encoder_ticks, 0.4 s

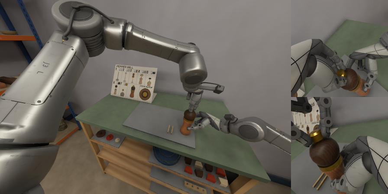R joints 45 64 -43 109 -91 35 -127, 577 -88 70, -12 80 -58, 99 15 0, 37, tips 14 23 134, 26 76 135, 7 76 134, -11 46 60. L joints 125 39 -100 95 -86 53 -116, 574 -84 177, 0 0 -100, -93 37 0, 14, tips 16 -36 134, 26 -65 135, 6 -66 135, -11 -47 60. Torso joints 597. Base. Head 17 30. Camera 141 24 461, 83 25 -50, 28 -96 0
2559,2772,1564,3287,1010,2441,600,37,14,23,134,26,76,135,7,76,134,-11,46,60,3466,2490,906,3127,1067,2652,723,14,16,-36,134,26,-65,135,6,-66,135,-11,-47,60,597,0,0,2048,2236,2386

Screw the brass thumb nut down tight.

2555,2768,1561,3284,1015,2441,586,22,11,55,124,24,59,130,6,62,130,-11,46,60,3464,2491,908,3125,1070,2651,715,17,16,-34,134,26,-67,135,6,-68,135,-11,-46,60,597,0,0,2048,2236,2386
